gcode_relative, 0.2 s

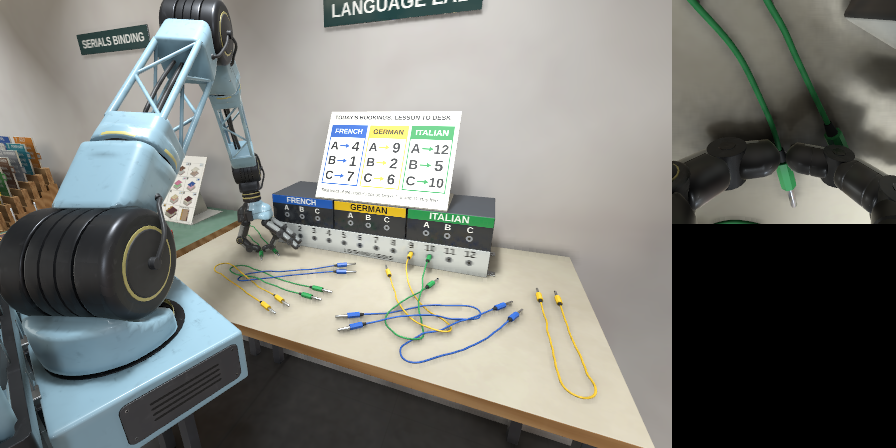R 564 447 9, -1 -16 -99, 68 -72 11, 4, tips 0 -15 158, 30 125 157, 0 12 160, -30 125 157. Base. Camera 5 -466 501, 66 66 -36, 70 -72 -2

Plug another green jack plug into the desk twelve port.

G91 G1 X-0.2 Y-0.2 Z0.4 A0.0 B0.0 C0.0 S0.0
M100 (thumb) 0.0 2.6 -2.7
M100 (index) 0.0 -3.3 3.3
M100 (middle) 0.0 -5.5 -4.8
M100 (ring) 0.0 -3.3 3.2
